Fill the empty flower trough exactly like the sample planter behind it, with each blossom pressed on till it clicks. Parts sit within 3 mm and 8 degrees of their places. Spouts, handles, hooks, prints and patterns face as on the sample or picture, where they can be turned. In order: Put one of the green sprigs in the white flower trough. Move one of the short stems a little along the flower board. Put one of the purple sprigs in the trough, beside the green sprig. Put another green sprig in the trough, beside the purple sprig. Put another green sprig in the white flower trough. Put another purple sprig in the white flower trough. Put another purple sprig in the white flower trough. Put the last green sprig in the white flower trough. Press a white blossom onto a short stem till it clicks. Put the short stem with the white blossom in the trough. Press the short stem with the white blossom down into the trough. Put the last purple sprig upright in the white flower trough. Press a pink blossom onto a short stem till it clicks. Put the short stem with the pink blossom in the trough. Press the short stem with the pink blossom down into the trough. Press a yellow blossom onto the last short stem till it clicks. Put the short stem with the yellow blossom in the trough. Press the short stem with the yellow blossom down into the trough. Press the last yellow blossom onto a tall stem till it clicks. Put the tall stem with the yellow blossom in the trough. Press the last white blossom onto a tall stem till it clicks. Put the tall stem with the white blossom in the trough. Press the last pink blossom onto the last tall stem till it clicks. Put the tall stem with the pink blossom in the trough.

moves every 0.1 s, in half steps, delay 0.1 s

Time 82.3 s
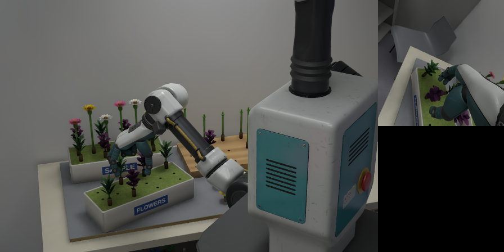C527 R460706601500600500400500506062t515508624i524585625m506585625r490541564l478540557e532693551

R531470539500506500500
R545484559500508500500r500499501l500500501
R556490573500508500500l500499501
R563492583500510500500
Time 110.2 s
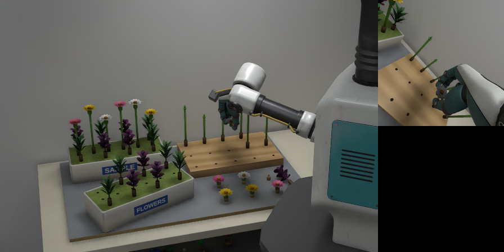C527 R526708673507599513455492589024t515527624i524566626m506566626r490541566l478539559e598684598

R478462575500478500500
R483472562500484500500
R488490541503488500500
R495510521503492500500
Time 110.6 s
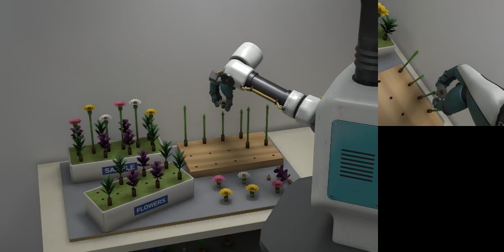C527 R522702688506599513443492581024t515527624i524566626m506566626r490541566l478539559e588676605

R499516506
hold
hold
hold
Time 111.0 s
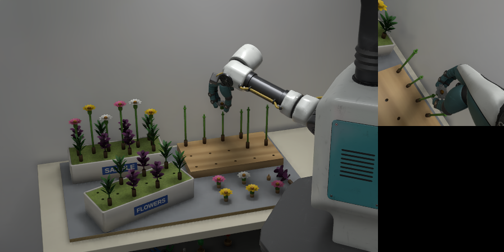C527 R521705690505599514440492580024t515527624i524566626m506566626r490541566l478539559e586676606

R500498497
hold
R502502496
R504508495500498500500
R503512498
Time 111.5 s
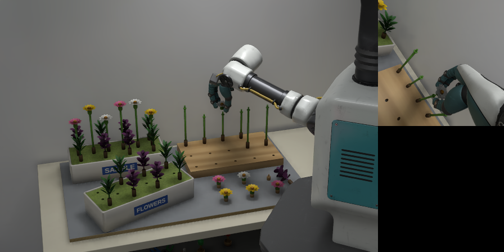C527 R521705690505599514441491580024t515527624i524566626m506566626r490541566l478539559e586676605

R503510500
hold
hold
hold
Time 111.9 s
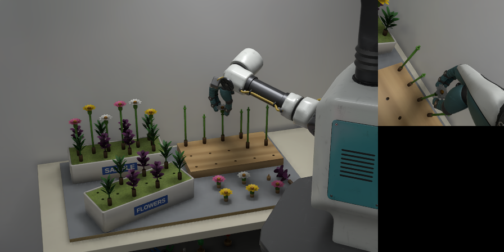C527 R522708691505599514440492579024t515527624i524566626m506566626r490541566l478539559e586677605

hold
hold
R503496498
R505496496
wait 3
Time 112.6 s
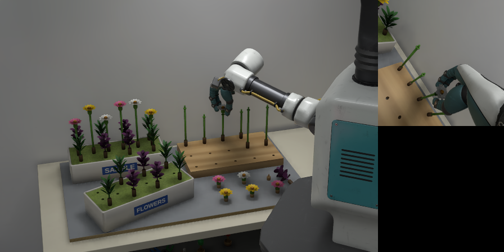C527 R522708690505599514440492579024t515527624i524566626m506566626r490541566l478539559e587677605

R500498497t500490500i500510500m500511500
R500502497
R500498497t500492500
R500490497
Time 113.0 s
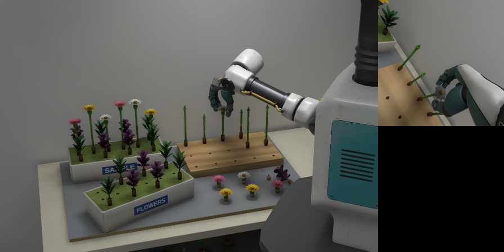C527 R522708690505599514440492579038t515520624i524573626m506574626r490541566l478539559e587677605

R502476499
R502468499
R502464496498500501500
R506466491495500504500
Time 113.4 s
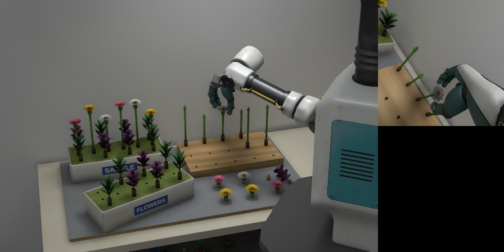C527 R522705691505599514440492579044t515517624i524576626m506577626r490541566l478539559e587676606

R514474485494500505500
R522488476490500507500
R522502476490500507500
R519508479490498507500
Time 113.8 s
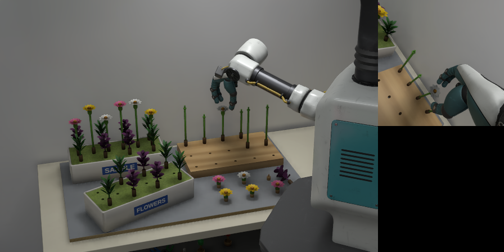C527 R524701688502599510440493580044t515517624i524576626m506577626r490541566l478539559e593674608

R511516487494498505500
R507520492
R504522495
R506528495i500501500
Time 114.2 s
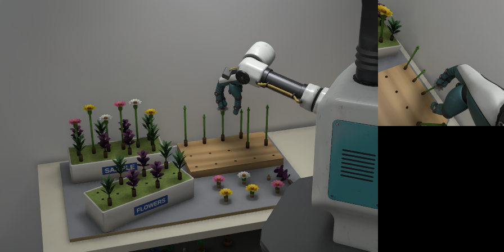C527 R527704685498600506440494579043t515517624i524575625m506576625r490541566l478539559e600672608

R506530498
R507534500
R506534498m500500501
hold
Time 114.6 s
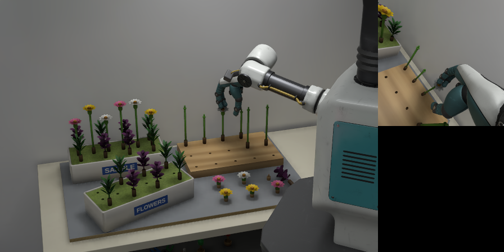C527 R527704685496600508439491579044t515517624i524576625m506576625r490541566l478539559e601673608

Ri499501501
R505530496
R503520498
R500508497
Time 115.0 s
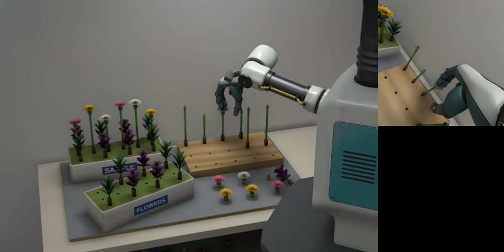C527 R527704685495600508439491579044t515517624i524576625m506577625r490541566l478539559e601673608

R499496498
R496486498496502495500m500499501
R489482508502502493500
R479480518509502491500
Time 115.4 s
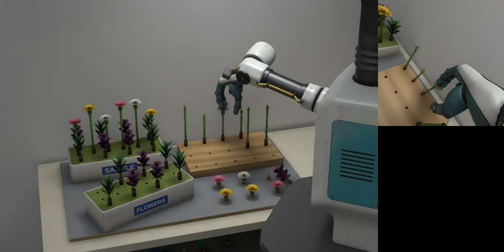C527 R527703686498600506440494580044t515517624i523577626m506576626r490541566l478539559e600672608

R475488521511500492500i501499500
R479496515511500492500m500500499
R489508508508500494500
R498514501505500496500
